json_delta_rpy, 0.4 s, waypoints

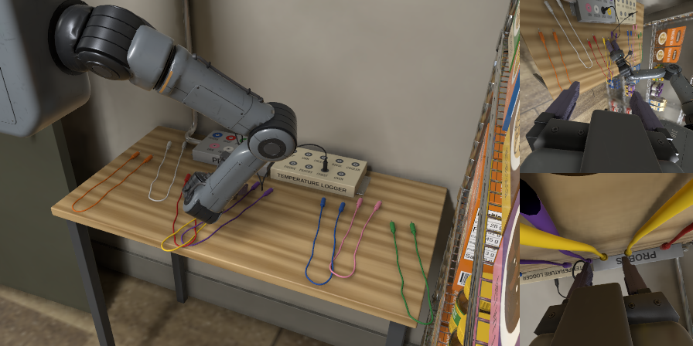R 423 -275 29, 87 -3 -50, 4 100 2, 55. L 350 145 372, 3 -73 -68, -32 -65 69, 94. Base. Camera -647 -811 844, 77 33 -54, 39 -92 0

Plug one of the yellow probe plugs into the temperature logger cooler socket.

{"right": {"position": {"x": -0.4, "y": -1.0, "z": -10.9}, "rotation": {"roll": -1.1, "pitch": 0.5, "yaw": -0.6}, "grip": 0.01}, "left": {"position": {"x": 0.3, "y": -0.1, "z": 0.2}}, "base": {"forward": 0.1, "left": -0.2, "turn_left": 0.0}}
